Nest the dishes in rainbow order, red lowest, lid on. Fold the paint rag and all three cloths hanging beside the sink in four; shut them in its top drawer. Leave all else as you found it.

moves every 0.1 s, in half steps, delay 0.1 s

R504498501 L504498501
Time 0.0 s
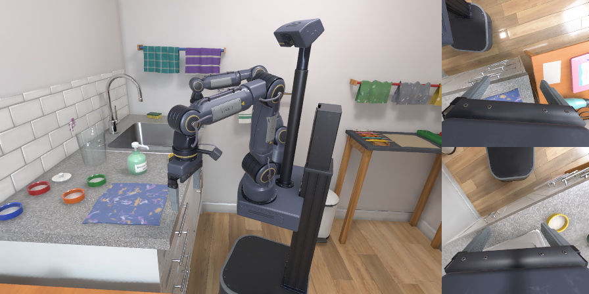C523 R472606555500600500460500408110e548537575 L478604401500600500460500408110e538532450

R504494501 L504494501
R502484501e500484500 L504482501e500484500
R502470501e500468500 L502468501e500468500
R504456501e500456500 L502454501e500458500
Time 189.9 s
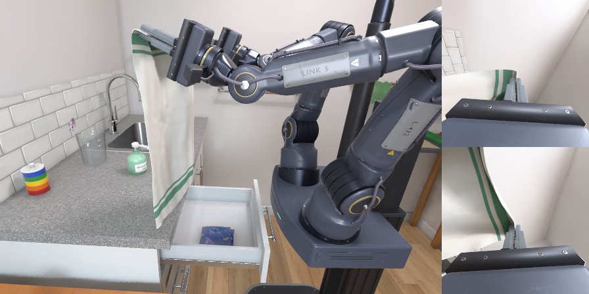C523 R478494441411463527536407489002e592493467 L461495384411463528535407489002e586496350

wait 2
R500502506 L505502505500498500500
R499506510500498500500 L506506510
R498510516499496498500 L506510514499496498500
R496514520499494498500 L508514517499494498500
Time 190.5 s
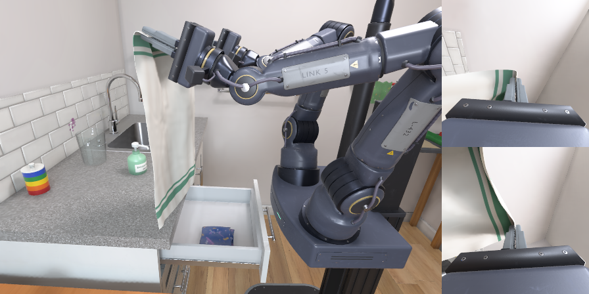C523 R478495442411463526536407489002e592493468 L461496385411463527535407489002e586496350

R495518524499492498500 L510518522499492498500
R495522526499492496500 L510522524499492496500
R494522527499492496500 L510524524499490496500
R492522527499490498500 L512522524499490496500
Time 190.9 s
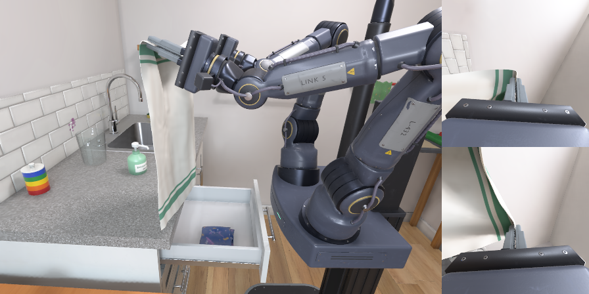C523 R476500446409466522533406491002e590492475 L462500389408466521533406492002e586496350

R492522527499490498500 L512522524499490496500
R492524527499492496500 L511524526499490496500
R494522527499492496500 L511524526499492498500
R494522527499492496500 L512524524499492498500
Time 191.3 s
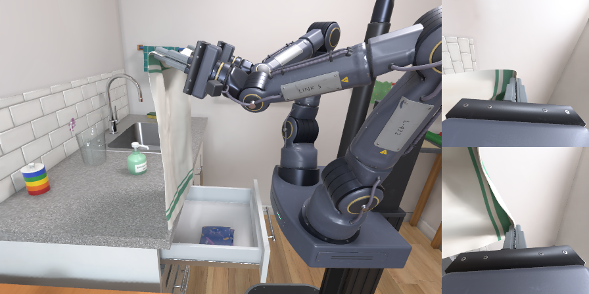C523 R474505452406468516531405494002e588492483 L464506394406469515531405495002e584496350

R493522525499492496500 L512522524499490496500
R492522527499492496500 L512522524499490496500
R492522527499492498500 L509524521499492496500
R493522525499490498500 L505524520499492498500
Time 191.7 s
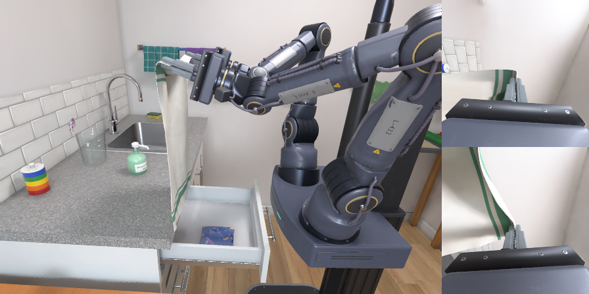C523 R472509457405471511529404496002e584493494 L466510399405472509528404497002e580497349

R492522523499492498500 L499522516499492498500
R488520520499494498500 L496520515
R484522514501496498500 L491520510501496498500
R481520509501496498500 L486520506
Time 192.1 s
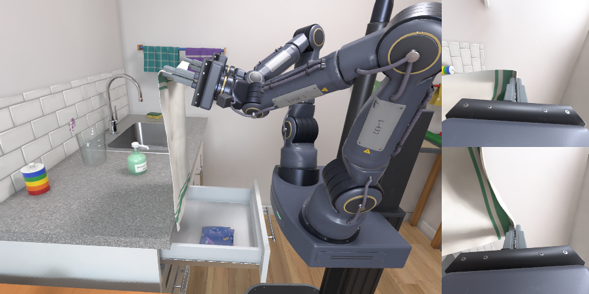C523 R469515462404473505527404499002e582494501 L466516403404474505526404499002e572497350

R477520506 L479520502
R476520506 L475520501
R474522503 L473520501
R475520501 L475520501
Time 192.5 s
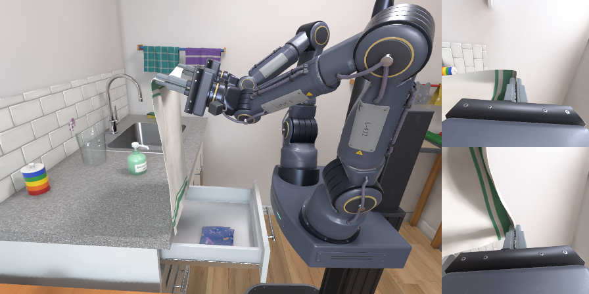C523 R464519463404474504526404499002e581492489 L460520403403474504526403499002e564498350

R475520501 L475520501
R475520501 L474520503
R473522501 L474520503
R473522501499500498500e469504456 L475522501499500498500
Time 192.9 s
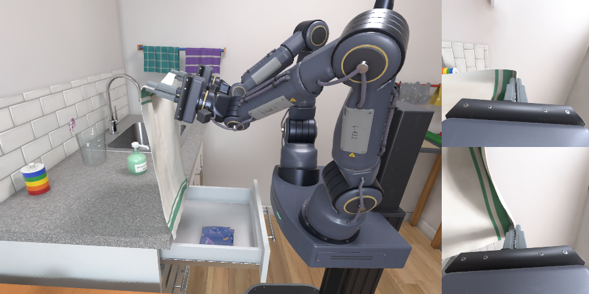C523 R458524463404474504526404499002e575492478 L454525404403474504526403499002e556500351

R472524503499500496500e468506460 L472526503499500496500
R472526503499500496500e466508465 L470530502499500496500
R468532503499500496500e462510466 L468532501499500496500
R466534503500500494500e459512468 L466534501500500494500
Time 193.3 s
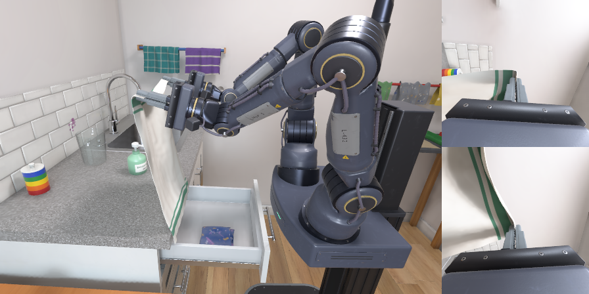C523 R452529464403476504524403499002e568493469 L448530404403476504524403499002e548502352

R466536503500500494500 L466534503500500494500
R466534503500500494500 L468534503500500494500
R466536503500500494500 L466534503500500494500
R468534503500500494500 L468534501500500494500e465522500
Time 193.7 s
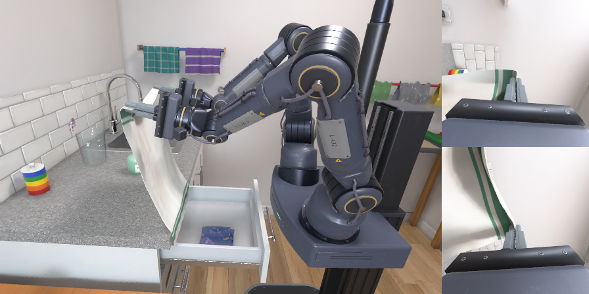C523 R443538464402481504519402499002e559496463 L440539404402481504519402499002e541506353

R468536503500500492500 L468534501500500494500e465524500
R466536503500500492500 L466534503500500494500e466524503
R466534501500500494500 L466534503500500494500e467522505
R466534503500500494500 L468534503500500494500e467522505
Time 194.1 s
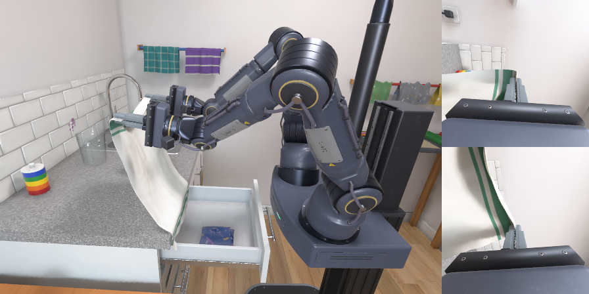C523 R436545464401485504515401499002e551499459 L433546404401485504515401499002e533511353

R466534501500498494500 L468534501500500494500
R468534503500500494500 L468534501498500493500
R468534503498500493500 L468534503498500493500
R468536503500500494500 L468534503500500494500
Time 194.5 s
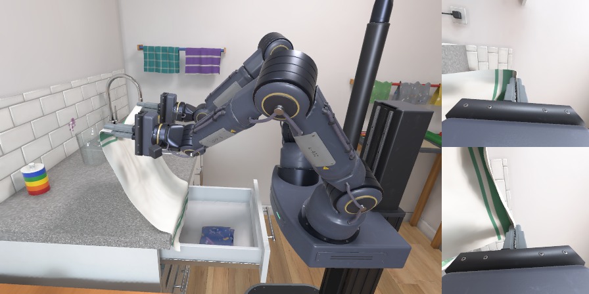C523 R427553465401490504510400499002e542504456 L424554405400491504509400500002e527515354

R466536503500500494500e463528485 L466534503500500494500
R466534501500500494500 L468532501500500494500
R466534501500500494500 L468534501500500494500
R468534503500500494500 L468534503500500494500
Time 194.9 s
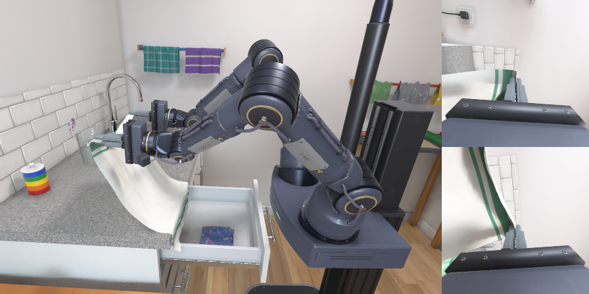C523 R419561465400495504505400500002e535509453 L416562405400496503504400500002e521520356

R468536503500500492500 L468534503500500494500
R466534503500500494500 L468534501500500494500
R466534501500500494500 L468534501500500494500e474532503
R468534503500500494500 L466532503500500494500
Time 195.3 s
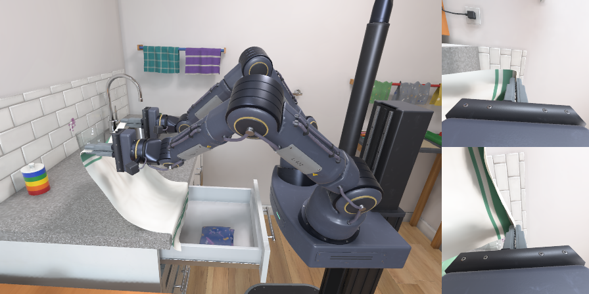C523 R412568465400499504501400500002e528515453 L410569405400500503500400500002e516525358

R468534503498500493500 L466532501500500494500
R468534503498500493500e468534497 L468532503500500494500
R470532502500500494500 L472530503500500494500
R473528501502500494500 L475528501500500494500
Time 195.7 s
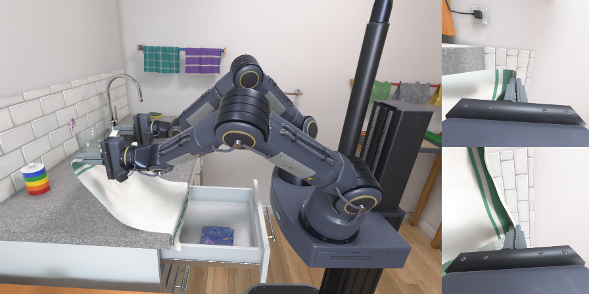C523 R404577466400505504495400500002e521521453 L401577406400505503495400500002e511531360

R479522500499500496500 L481520501
R485518502 L485516502501500498500
R489512501501498498500 L489512501501500498500
R491506502501498498500 L494508500
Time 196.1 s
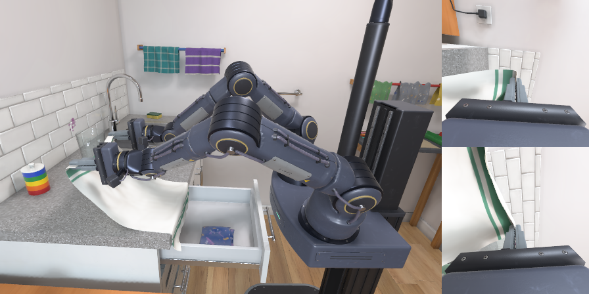C523 R399582466400508504492400500002e517526453 L397582406400508504492400500002e508536362

L498502501501500498500
R502500501
hold
hold
hold
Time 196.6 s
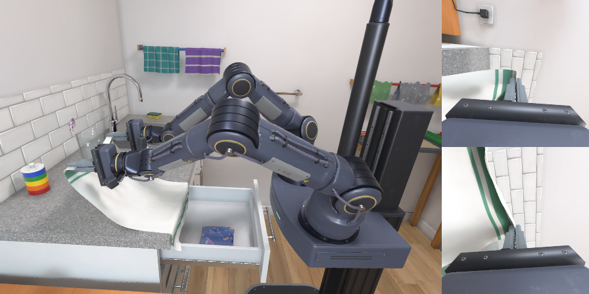C523 R398583466400508503492400500002e516527454 L396583406400509504491400500002e507537363

hold
R502498499 L502498499
L503498497
R502498499
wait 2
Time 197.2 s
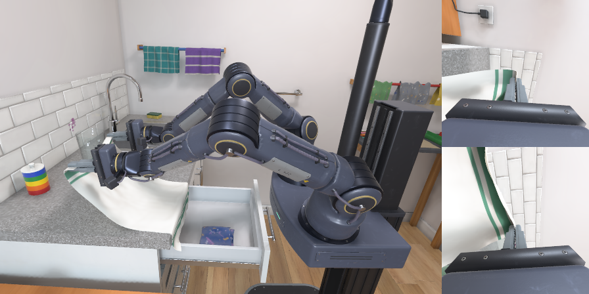C523 R398583465400508503492400500002e516527453 L396583405400509504491400500002e507536362

R502498501
L502496501
R499494502 L499494502
R496490501 L496490501
R491486502 L493486502
R489484501 L489482501
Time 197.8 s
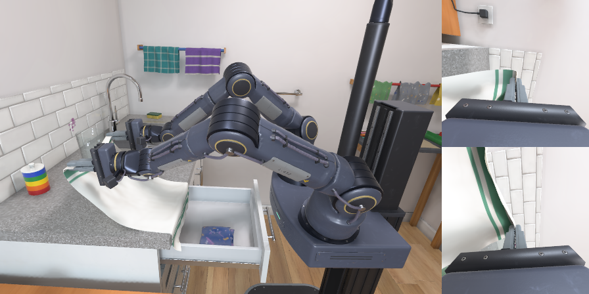C523 R397582465400508503492400500002e516527454 L395582406400509504491400500002e507536363

R487480501 L487480501
R485478502 L485478502
R483476501 L483476501
R483476501 L483478501
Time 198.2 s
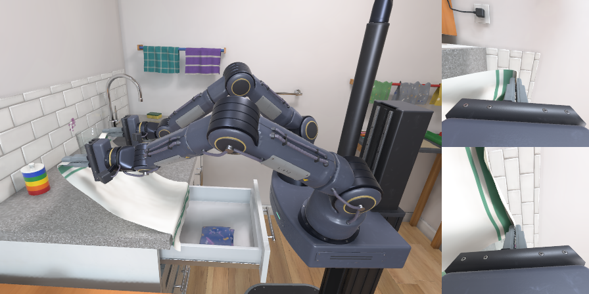C523 R394578465400508503492400500002e515527455 L392578406400509504491400500002e507536364

R485476502 L485478502e495508505
R485476502 L485476502
R483476501 L483476501
R483478501 L483478501
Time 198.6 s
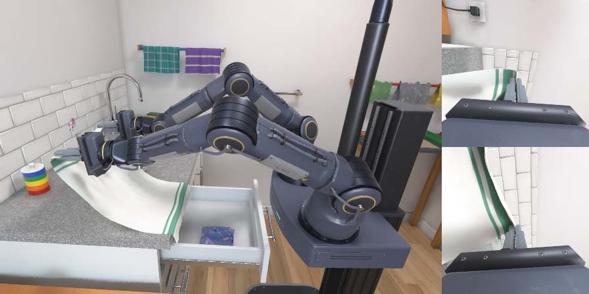C523 R390574466400508503492400500002e515527456 L388574406400509503491400500002e507536365

R485480500 L485480500
R489484501 L489482501
R493486502 L493486502
R496490501 L496490501
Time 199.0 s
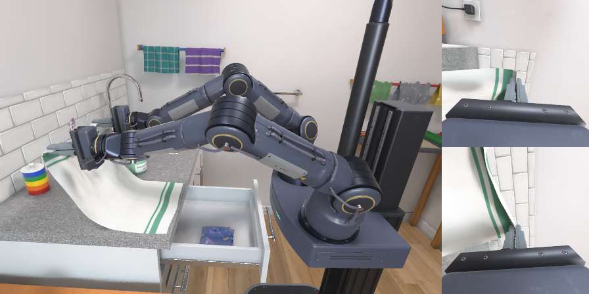C523 R386570466400508503492400500002e514527457 L384570406400509504491400500002e507536368

hold
R502496501
hold
hold
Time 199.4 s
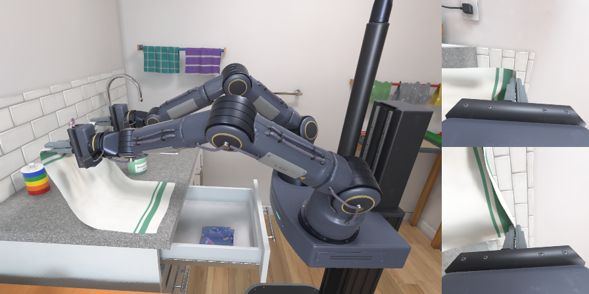C523 R385569466400508503492400500002e514528457 L383569406400509504491400500002e506536368

hold
hold
hold
hold
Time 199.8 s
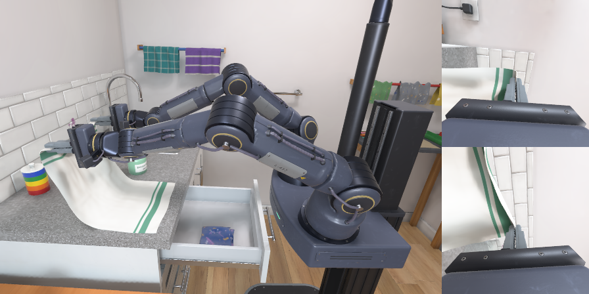C523 R385569466400508503492400500002e514528457 L383569406400509504491400500002e506536368

hold
R506502502 L506502500
R510508503e499506489 L511508499
R515516504e499506489 L517514499
R520522504e499504496 L519520499
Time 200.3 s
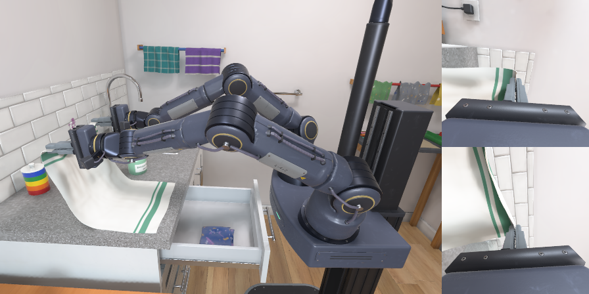C523 R386569466400508503492400500002e514528457 L384570406400509504491400500002e507536368

R525526507e500502500 L523528500
R527530508e500502500 L527532499
R527532508e498502499 L528532497
R527532506e499502498 L528532497
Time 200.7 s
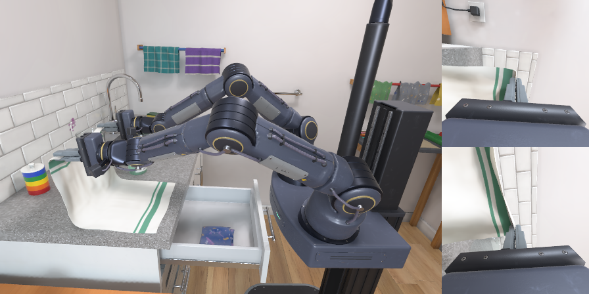C523 R390575467400508503492400500002e514527456 L388576406400509504491400500002e507537365

R532530505501502498500 L530532498499500498500
R532528503499500496500 L534528497499500496500
R535524502500500494500 L536522498500500494500
R539524503499500489500 L540522499498500491500
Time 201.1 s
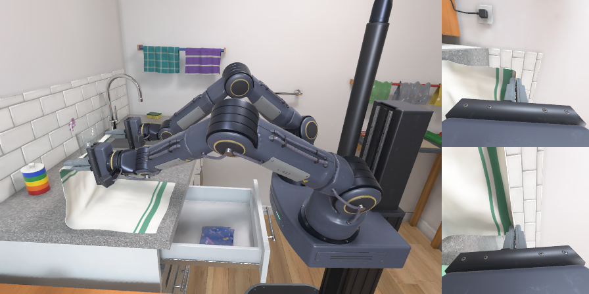C523 R396581468401509504491400500002e515527455 L393582405401510504490400500002e507536363

R542520499499500489500 L540520499499500489500
R542520499499500489500 L542520499499500487500e510488488
R540520499501500490500 L540520497499500487500e510490488
R540522499499500487500 L538522496499500489500
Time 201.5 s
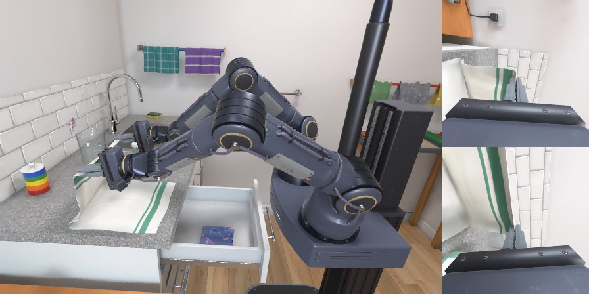C523 R405587468402517504483401501002e518522456 L403587405402518504482402501002e510533360

R539522501499500487500 L540522499499500489500
R540522499499500487500 L542522499499500489500
R540522499499500489500 L540522499499500489500
R540524499499500489500e510492493 L538524498501500488500
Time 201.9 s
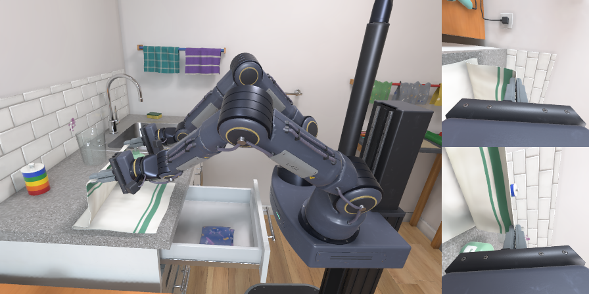C523 R413592468403526503474403501002e522519456 L411592405403525504475403502002e512530359

R540526499499500489500e509494492 L538524498501500488500
R540526499499500487500 L538526498499500489500
R537526500499500487500 L538526498499500489500
R535526500501500490500 L537526500499498487500
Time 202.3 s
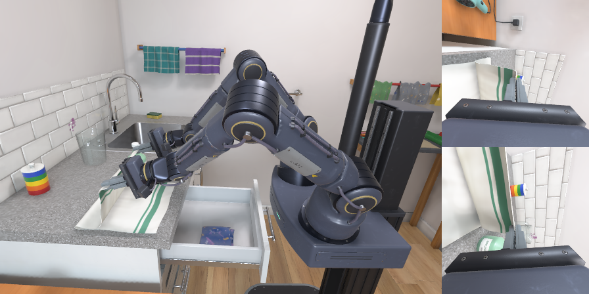C523 R421598468406534503467406501002e524516456 L419598404406533504467406501002e514527358

R536528498501500490500 L535528500499498487500
R535528500499500487500 L534528497499500489500e502500494
R535530500499500487500 L536530498499500489500e500502492
R535532500499500487500 L536530498499500487500
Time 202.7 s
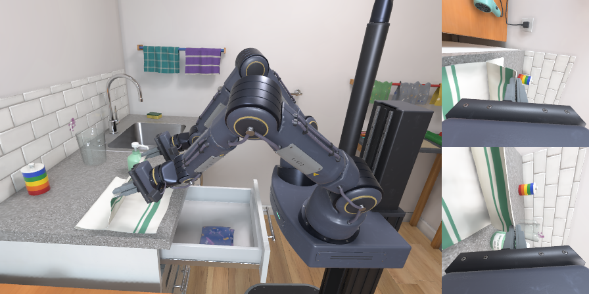C523 R428604467409541503459409501002e525515456 L426604404409541503459409501002e515526358

R534532499499500487500 L534530499499500487500
R534532499499500487500 L533532501499500487500
R534532499499500489500 L534534499499500489500
R532532499499500489500 L532534499499500489500
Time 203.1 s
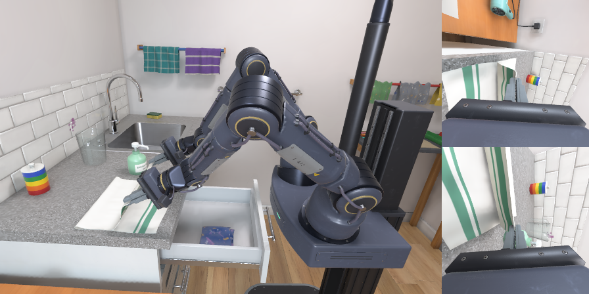C523 R434610467412548503452412501002e526515457 L432610404412548503452412502002e516525358

R532534499499500487500 L530534498499500487500
R531534501499500487500 L529534500499500487500
R527530501499500489500 L527530499499500489500e495510496
R523528500500500492500 L525526501498500491500
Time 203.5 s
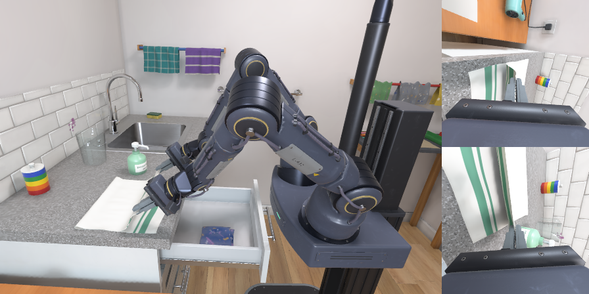C523 R441618467417556503444417502002e525515457 L439619403418556503444417502002e515526358

R519520499500500494500e495508488 L519520499500500494500
R515514500500500494500e496506491 L513512499501500496500
Re497504497 L508506500
hold
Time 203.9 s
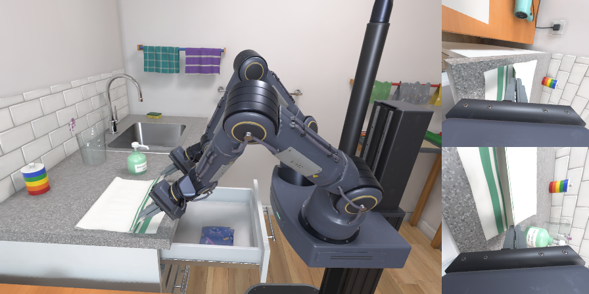C523 R445623467421561503439421502002e524517456 L443623403420560503440420502002e514528358

hold
hold
R506504500 L506504500499500498500
R513510499501500498500 L511508499499500496500
R515514500500500494500 L515512500500500494500
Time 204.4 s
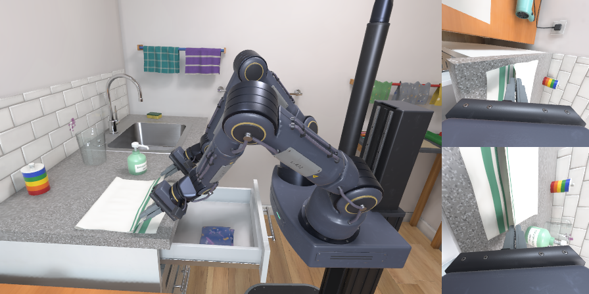C523 R445624467421561503439421502002e524517455 L443624403421561503439421502002e514528358

R515514500500500494500 L516516501500500494500
R515516500500500494500 L516518501500500494500
R516516501500500494500 L515516500500500494500
R515514500499500496500 L513514499499500496500
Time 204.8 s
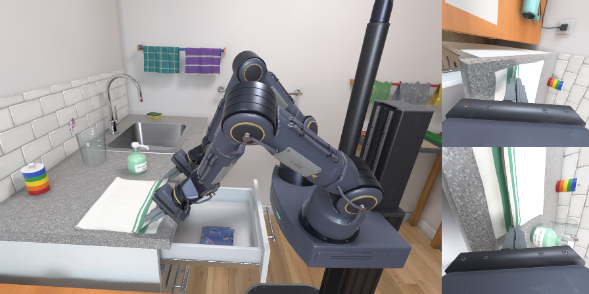C523 R448627467424565503435424502002e523518456 L446628403424565503435424502002e513528358

R513512499499500496513 L513512499499500496513
R508508500
hold
hold
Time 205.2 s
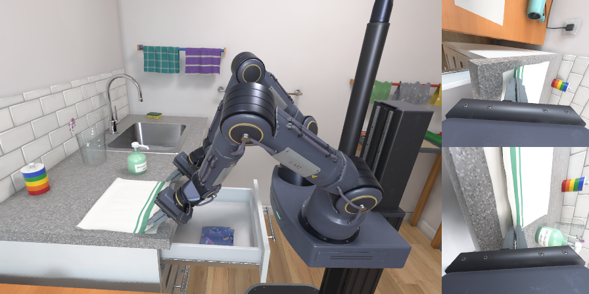C523 R450630467426567503433426502011e522518456 L448630403426567503433426503003e513529359

hold
hold
R508494500 L508496500
R515492500 L515492500
R519490499 L519490499
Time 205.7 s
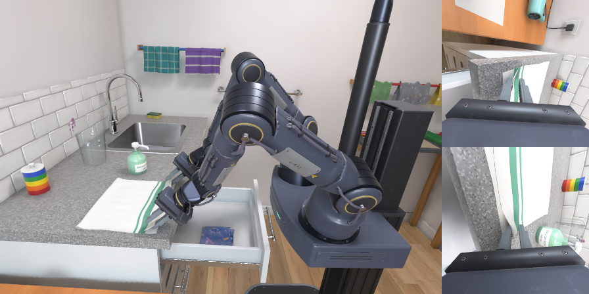C523 R451630467426567503433426502015e523518456 L448630403426567503433426503015e513528359

R519488499 L521488500
R519488499 L521488500
R518488501 L521488500
R518488501 L517488499
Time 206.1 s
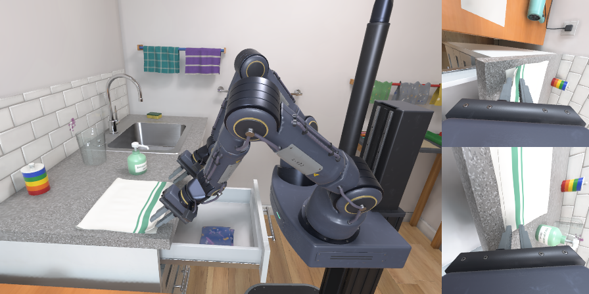C523 R455628466426567503433426502015e525515456 L453628403426567503433426503015e515526358

R518484501500500500504 L516484501500500500504e510492493
R517476499 L516476501
R517468499500500500509 L517468499500500500509
R517454499 L518456501
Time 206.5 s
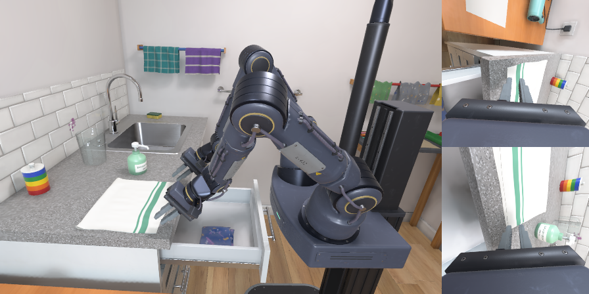C523 R458625466426567503433426502015e529512457 L456625403426567503433426502015e518523357

R518446501500500500504 L518446501500500500513
R516446501 L516446501
R515452500 L515452500
R511466499 L512464501
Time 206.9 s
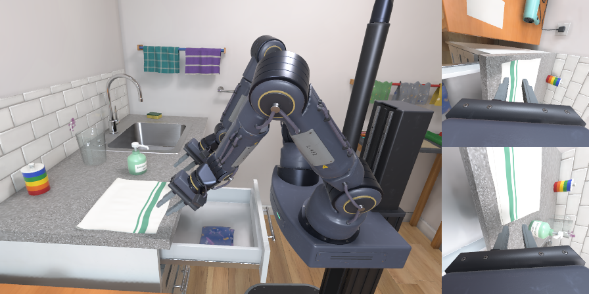C523 R462614466426567502433426502028e539504460 L459614403426567503433426502028e526514357

R508478500 L506476500
R504488501 L504488501
R502496501500500500503 L502496501499500502503
Le495506495
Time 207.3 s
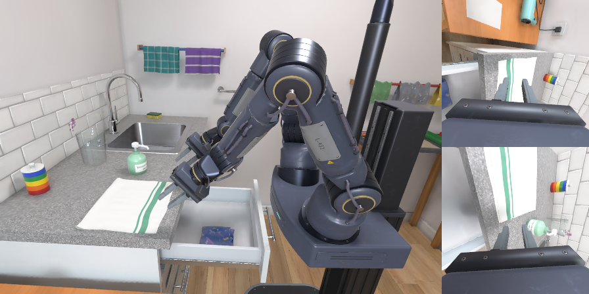C523 R463609466426567502433426502028e545501461 L461609403426567503433426502028e531510357

hold
R502498501
hold
hold
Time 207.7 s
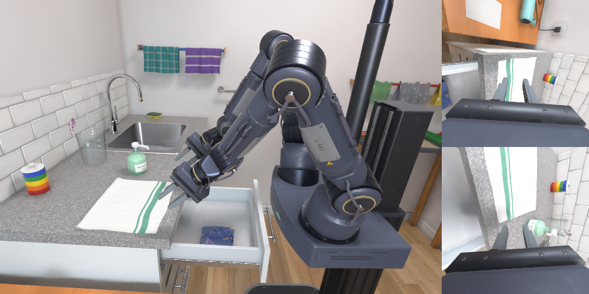C523 R463609466426567502433426502031e545501461 L461609403426567503433425503031e531511357

L502498501
L501498502502500501500
L496496507506500500500
L492496512511498499500
L486494519515496500500e495502505
L482494526520496502500e491502508
